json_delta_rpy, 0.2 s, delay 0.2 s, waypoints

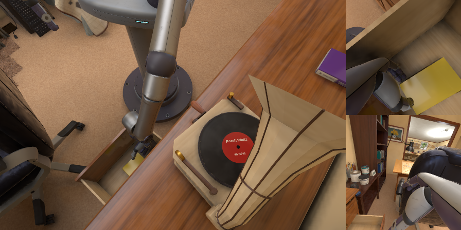R 486 -30 1010, 43 25 -87, 76 -63 19, 106, tips 16 -12 136, 28 115 137, 5 116 138, -18 116 134. L 571 143 369, 67 -23 -71, 64 -30 71, 55, tips 17 -16 137, 26 -87 138, 5 -88 138, -15 -88 134. Camera 723 420 1320, -38 -17 -91, -30 95 -5

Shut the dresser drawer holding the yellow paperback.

{"left": {"position": {"x": 4.9, "y": -2.7, "z": 34.4}, "rotation": {"roll": 0.0, "pitch": 0.1, "yaw": 0.0}, "grip": 0.48, "thumb": {"thumb_x": 0.0, "thumb_y": -2.5, "thumb_z": 0.0}, "index": {"index_x": 0.0, "index_y": 1.7, "index_z": 0.0}, "middle": {"middle_x": 0.0, "middle_y": 1.6, "middle_z": 0.0}, "ring": {"ring_x": 0.0, "ring_y": 3.0, "ring_z": 0.0}}}
